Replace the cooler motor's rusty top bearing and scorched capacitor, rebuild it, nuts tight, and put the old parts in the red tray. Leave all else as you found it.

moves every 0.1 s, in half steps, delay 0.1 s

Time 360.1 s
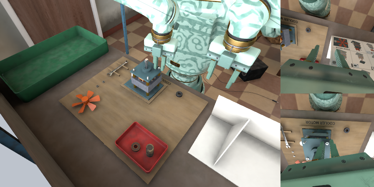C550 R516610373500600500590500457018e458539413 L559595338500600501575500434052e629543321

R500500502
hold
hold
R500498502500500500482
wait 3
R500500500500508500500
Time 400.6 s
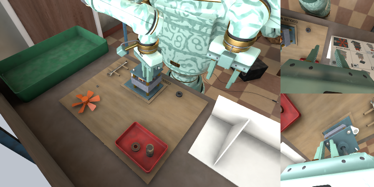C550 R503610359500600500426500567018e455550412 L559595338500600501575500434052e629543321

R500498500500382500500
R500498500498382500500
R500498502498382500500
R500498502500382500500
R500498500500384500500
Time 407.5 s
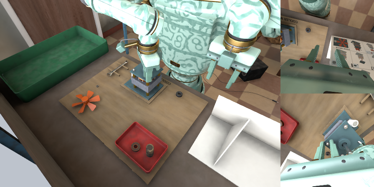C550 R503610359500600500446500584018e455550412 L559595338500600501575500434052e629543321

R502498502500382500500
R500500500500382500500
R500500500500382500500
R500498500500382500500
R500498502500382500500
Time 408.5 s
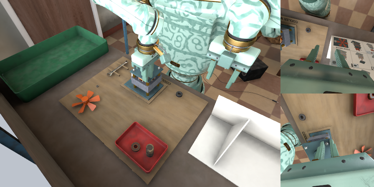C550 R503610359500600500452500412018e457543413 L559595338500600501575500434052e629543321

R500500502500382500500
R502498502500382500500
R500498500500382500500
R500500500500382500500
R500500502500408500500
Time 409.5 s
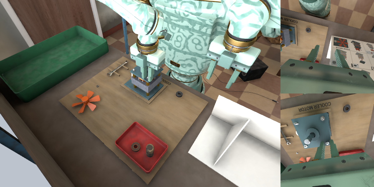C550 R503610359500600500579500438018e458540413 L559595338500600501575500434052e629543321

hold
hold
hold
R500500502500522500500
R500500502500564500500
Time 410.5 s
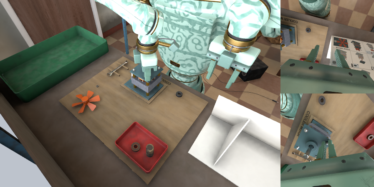C550 R503610359500600500491500400009e457542413 L559595338500600500575500434052e629543321

R502500498498604500500
R502500498498606500500e495516497
R502500498498606500500
R501500496498606498500
R501500496498606498500
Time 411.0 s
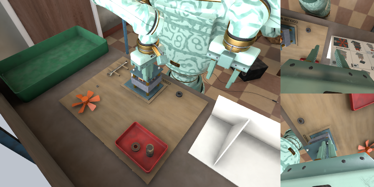C550 R503610360500600501412500452009e456545413 L559595338500600500575500434052e629543321

R499500496498604500500
R499500496498604500500
R499500496498606500500
R499500496498606500500
R497500494498606500500
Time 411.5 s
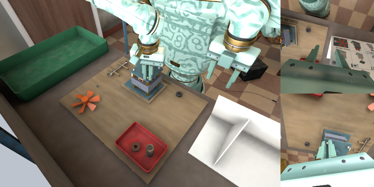C550 R504611360500600501416499554009e455548412 L559595338500600500575500434052e629543321

R497500496498606500500
R497500496498606500500
R495500497498606500500
R495500497498606500500
R495500497498606500500
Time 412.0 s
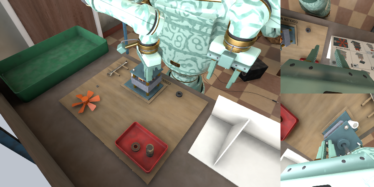C550 R504611359500600500488500599009e454552412 L559595338500600500575500434052e629543321

R496500499500594500500
R496500499500572500500
R496500499500558500500
R496500499500554502500
R496500501500544502500
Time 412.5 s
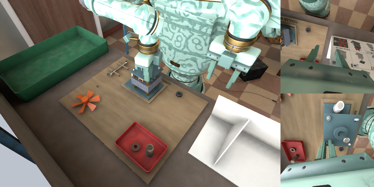C550 R504611359500600500552499585009e454555411 L559595338500600500575500434052e629543321

R496500501498530500500
R496500501498522500500
R500500502500496500500
hold
hold
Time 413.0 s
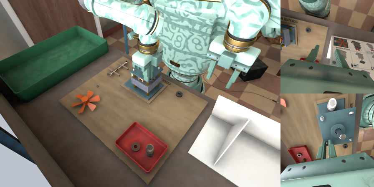C550 R504611359500600500560500580009e454555411 L559595338500600501575500434052e629543321

hold
hold
R500500502500500502515
hold
hold
R500498500
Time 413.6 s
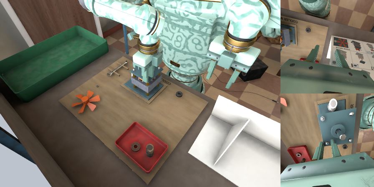C550 R504611359500600500560500580024e454555411 L559595338500600501575500434052e629543321

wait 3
R498478502500498500500
R496460503500492500500
R483464505500468500500
R469480510500442500500
R456492514500420500500
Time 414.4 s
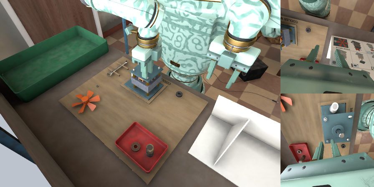C550 R501604360500600500546500589024e452550414 L559595338500600501575500434052e629543321

R448496516500406500500
R446502516500400500500
R448508518500398500500
R450516515500398502500
R452522515500398502500
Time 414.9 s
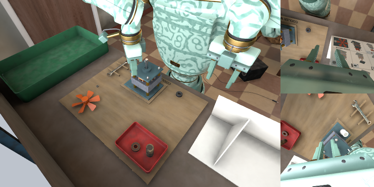C550 R488605364500600500461500592024e445547424 L559595338500600501575500434052e629543321

R454526515500398502500
R452526515500398500500
R452526515500398500500
R454526515500398500500
R454528515500398502500
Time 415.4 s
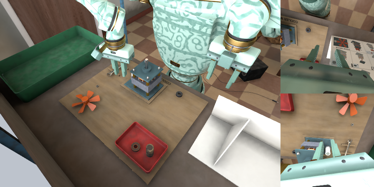C550 R475613368500600500403500522024e440548431 L559595338500600501575500434052e629543321

R452528515500398502500
R452526515500398500500
R452526515500398500500
R454528515500398500500
R454528513500398500500
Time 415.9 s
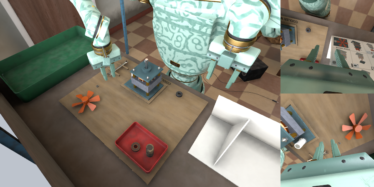C550 R462620372500600500425500434024e436550438 L559595338500600501575500434052e629543321

R454526513500398502500
R454526515500400502500
R456524514500406500500
R460522514500416500500
R471516509500436500500
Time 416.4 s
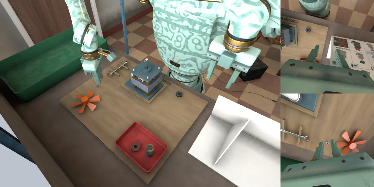C550 R450628375500600500505500400024e434552443 L559595338500600501575500434052e629543321

R481510506500456500500
R490504502500478502500
hold
R502498502500500500500
R502498502
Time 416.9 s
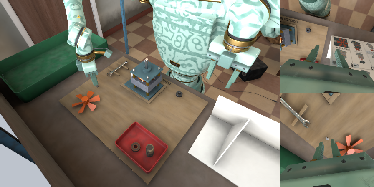C550 R446630376500600500532500405024e434552444 L559595338500600501575500434052e629543321

R500502502
R502516502
R502530502500498500500
R502536502
R502532502
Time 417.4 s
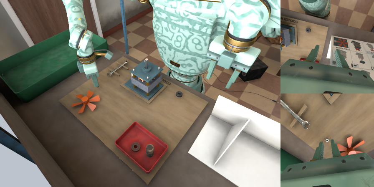C550 R446634376500600500533500405024e433555443 L559595338500600501575500434052e629543321

R502520502
hold
hold
hold
R500498500500500500476
hold
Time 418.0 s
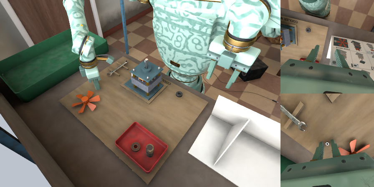C550 R447638376500600500533500405024e433557442 L559595338500600500575500434052e629543321

hold
hold
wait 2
R500480502
R504460501498498500500
R519450503498490500500
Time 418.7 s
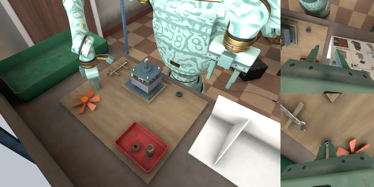C550 R447635376500600500533500406009e433554444 L559595338500600501575500434052e629543321

R536454508500482500500
R557454512502472500500
R577454512502462500500
R590452514500454500500
R595452517500452500500
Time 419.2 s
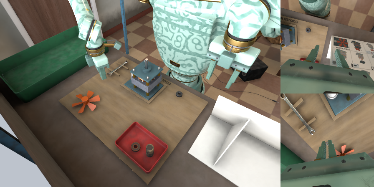C550 R463621379500600499559500419009e436546443 L559595338500600501575500434052e629543321

R597450517502452500500
R599450516502452500500
R599450516502450498500
R597450517500452498500
R588454514500456500500
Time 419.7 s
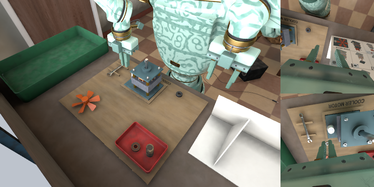C550 R489608383500600500588500453009e442536436 L559595338500600501575500434052e629543321

R576462512502462500500
R556472508502472498500e527476479
R538480505500480498500
R519490505
R507496503
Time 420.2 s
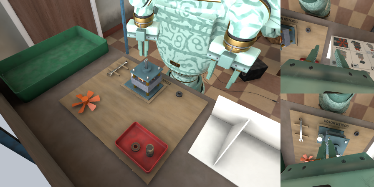C550 R502601385500600500597500475009e449531431 L559595338500600500575500434052e629543321

hold
hold
R500512498
R500526498
R500530498
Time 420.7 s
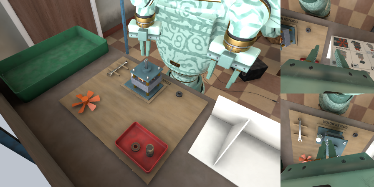C550 R502604385500600500597500475009e448532430 L559595338500600500575500434052e629543321

R500526500
R500516500
hold
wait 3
R500500502
R500502502
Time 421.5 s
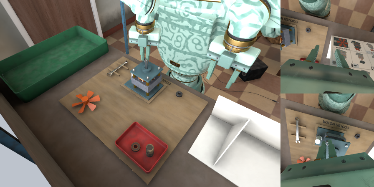C550 R502608385500600500597500475009e448534429 L559595338500600501575500434052e629543321

R500504502
R500506500
R500508500
R500508500
R500506502
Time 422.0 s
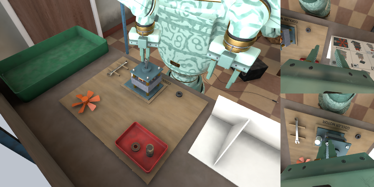C550 R502609385500600500597500475009e448535428 L559595338500600500575500434052e629543321

R500504500
R500500500
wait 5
R500500500500548500500
R500500500500596500500
R500500500500616500500
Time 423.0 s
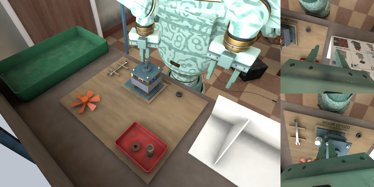C550 R502610385500600500588500453009e447536428 L559595338500600500575500434052e629543321

R500500500500618500500
R500500500498618500500
R500500500498618500500
R500500500500618500500
R500500500500618498500
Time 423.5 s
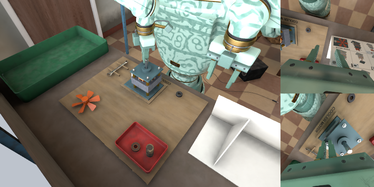C550 R502610385500600500488500401009e446538427 L559595338500600500575500434052e629543321

R500500500498616500500
R500500500498618500500
R500500500500618500500
R500500500500618500500
R500500500498618500500
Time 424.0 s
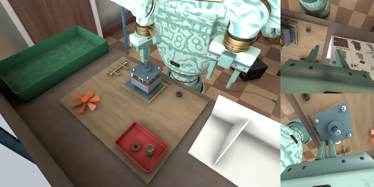C550 R502610385500600500406500465009e445542427 L559595338500600500575500434052e629543321

R500500500498618500500e496506501
R500500500500616500500
R500500500500616500500
R500500500500618500500
R500500500500618500500
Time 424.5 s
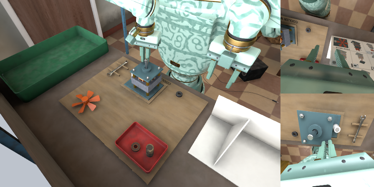C550 R502610385500600500418500558009e444545427 L559595338500600500575500434052e629543321

R500500500498618500500
R500500500498618500500
R500500500500618498500
R500500500500618498500
R500500500500618500500
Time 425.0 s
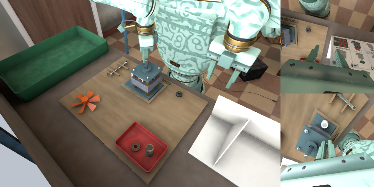C550 R502610385500600500525500597009e443550426 L559595338500600500575500434052e629543321

R500500500500610500500
R500500500500568500500
R500500500500526500500
hold
hold
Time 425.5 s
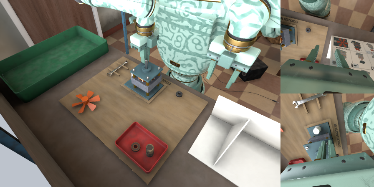C550 R502610385500600500571500571009e442553425 L559595338500600500575500434052e629543321

R500500500500498500510
R500500500500498500509
hold
hold
R500498502500492500500
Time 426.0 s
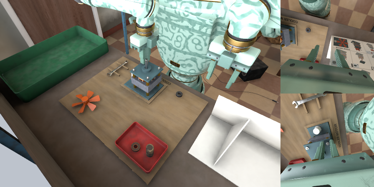C550 R502610384500600500570500571018e442553425 L559595338500600501575500434052e629543321

R500498502500452500500
R500500500500408500500
R500500502500388500500
R500500502500382500500
R500498502500382500500
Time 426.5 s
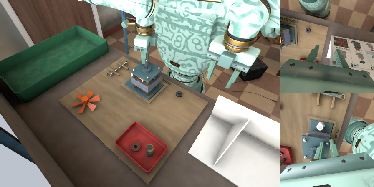C550 R502610385500600500511500599018e443549426 L559595338500600501575500434052e629543321

R500498500500382500500
R502498500500382500500
R500500500500382500500
R500500502500382500500
R500498502498382500500
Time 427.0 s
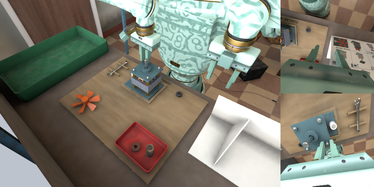C550 R502610384500600500416500555018e444545427 L559595338500600501575500434052e629543321

R500498502500382500500
R500500500500384500500
R500500500500384500500
R500498500500382500500
R500498502500382500500
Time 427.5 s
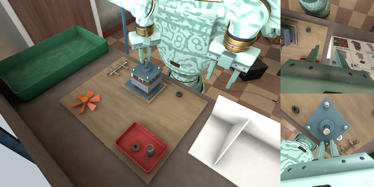C550 R502610385500600500413500452018e445541427 L559595338500600501575500434052e629543321

R502500502500382500500
R500500500500382500500
R500498500500382500500
R500498500500382500500
R500500502500382500500
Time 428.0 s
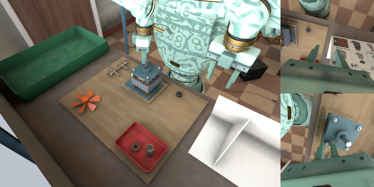C550 R502610385500600500503500400018e446538428 L559595338500600501575500434052e629543321

R500500502500384500500e507484503
R500498502500384500500
R500498500500382502500
R500500500500390500500
R502500500500430500500
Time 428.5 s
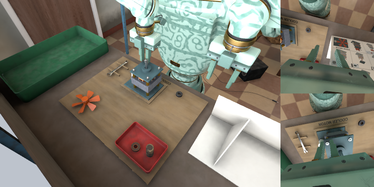C550 R502610384500600500593500464018e448535428 L559595338500600501575500434052e629543321

hold
R500498502
hold
R500498502500500500482
hold
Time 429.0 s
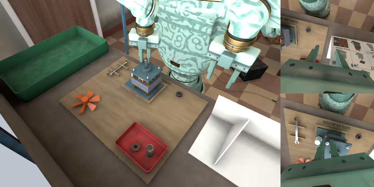C550 R502610385500600500597500475009e448535428 L559595338500600501575500434052e629543321

hold
hold
R500500500500508500500
R500500500500548500500
R500500500500592500500
R500500500500614500500
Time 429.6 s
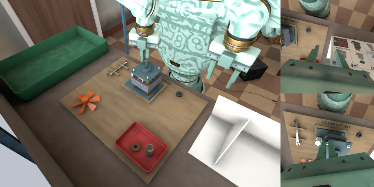C550 R502610385500600500588500453009e447536428 L559595338500600500575500434052e629543321

R500500500498618500500
R500500500498618500500
R500500500500618500500
R500498500500618498500
R500498500498616498500
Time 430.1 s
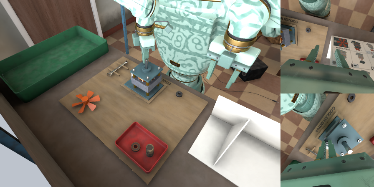C550 R502610385500600501499501400009e446538428 L559595338500600500575500434052e629543321

R500498500498616500500
R500498500500618500500
R500498500500618500500e498504500
R500498500498618500500
R500498500498618500500
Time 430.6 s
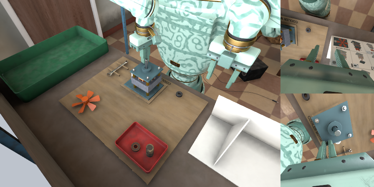C550 R502610385500600500407500464009e445541427 L559595338500600500575500434052e629543321

R500498500500618500500
R500498498500618500500
R500498498500618500500
R500498498500618500500
R500498500500618500500
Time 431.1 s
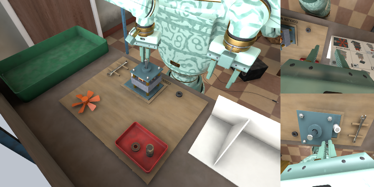C550 R502610385500600500425500567009e444545427 L559595338500600500575500434052e629543321

R500498500500618500500
R500498500500618500500
R500498500500618500500
R500498500500618500500
R500498500500618500500
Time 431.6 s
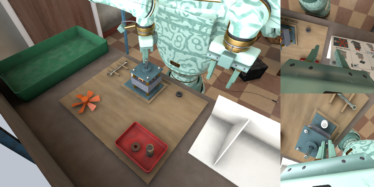C550 R502610385500600500514500599009e443550426 L559595338500600500575500434052e629543321

R500498500500610500500
R500498500500568500500
R500498500500524500500
hold
hold
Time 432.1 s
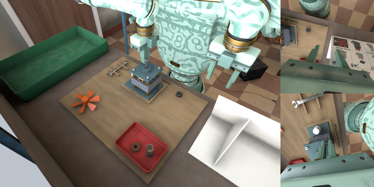C550 R502610385500600500570500571009e442553425 L559595338500600500575500434052e629543321

R500498500500500500510
R500498500500500500509
hold
hold
R500498502500492500500
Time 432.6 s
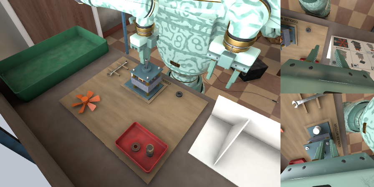C550 R502610384500600500570500571018e442553425 L559595338500600501575500434052e629543321

R500498502500452500500
R500500502500408500500
R500500502500386500500
R500500500498382500500
R500498500498382500500
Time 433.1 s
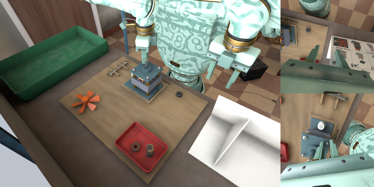C550 R502610384500600500488500599018e443549426 L559595338500600501575500434052e629543321

R500498502500382502500
R500498502500382502500
R500500500500382500500
R500500500500382500500
R500500500500382500500
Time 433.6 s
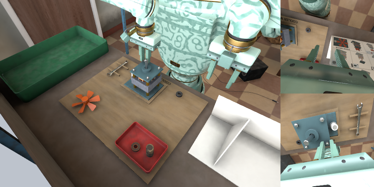C550 R502610385500600500406500535018e444544427 L559595338500600501575500434052e629543321

R502498502500384500500
R502498502500384500500
R500498502500382500500
R500500500500382500500
R500500500500382500500e507482503
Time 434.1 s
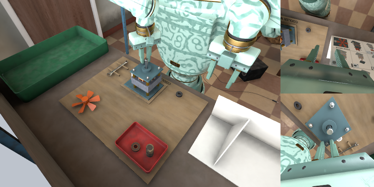C550 R502610385500600500418500442018e445541427 L559595338500600500575500434052e629543321

R500498500500382500500
R500498502500382500500
R500498502500382500500
R500500502500382500500
R500500500500384500500
